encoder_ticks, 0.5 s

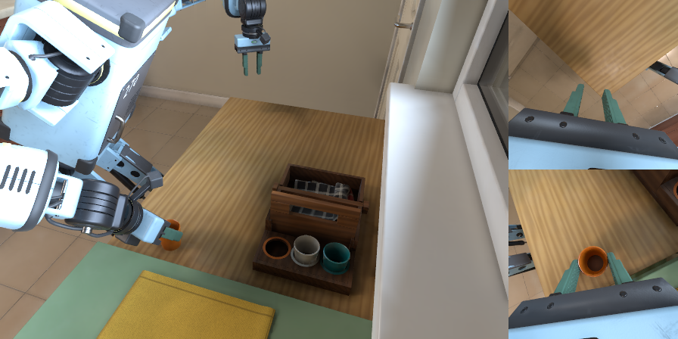R joints 76 115 -88 137 115 -25 -67, 268 -375 50, 29 50 -82, 87 -49 1, 51. L joints 127 68 -98 130 91 -87 -8, 396 292 131, 0 -1 -100, -94 -35 1, 35. Torso joints 360. Base. Camera 497 -852 605, -7 78 -62, 100 8 0
2908,3359,1046,3610,3351,1760,1284,51,3496,2820,931,3522,3087,1063,1956,35,360,0,0,2048

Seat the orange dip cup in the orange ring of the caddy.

2917,3382,1145,3621,3376,1703,1364,41,3495,2817,930,3519,3087,1063,1956,35,360,0,0,2048
